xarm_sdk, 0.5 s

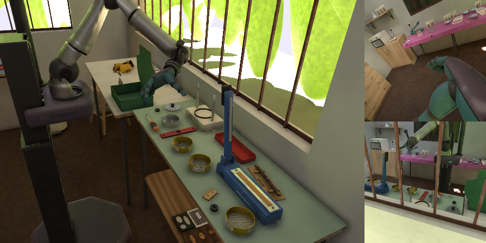R 354 -361 378, -12 -87 -47, -99 13 1, 96, tips 15 -24 117, 21 113 120, 4 115 120, -13 115 117, -29 112 97. Base. Camera -1 -1207 803, 39 77 -50, 90 -43 3
arm.set_servo_cartesian([353.9, -361.3, 377.8, 178.8, -61.9, -96.5])
arm.set_gripper_position(850)
arm.move_thumb(14.9, -24.3, 117.0)
arm.move_index(21.0, 113.0, 119.9)
arm.move_middle(3.9, 114.6, 120.4)
arm.move_ring(-12.6, 115.2, 116.9)
arm.move_little(-28.6, 112.3, 96.6)
base.move(0.0, 0.0, 0.0)

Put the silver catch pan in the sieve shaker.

arm.set_servo_cartesian([379.5, -279.9, 327.6, 176.8, -56.7, -70.4])
arm.move_thumb(14.7, -20.1, 118.6)
arm.move_index(21.0, 113.1, 119.2)
arm.move_middle(4.4, 114.4, 120.4)
arm.move_little(-28.6, 112.4, 96.9)
base.move(-0.1, 0.0, 0.0)
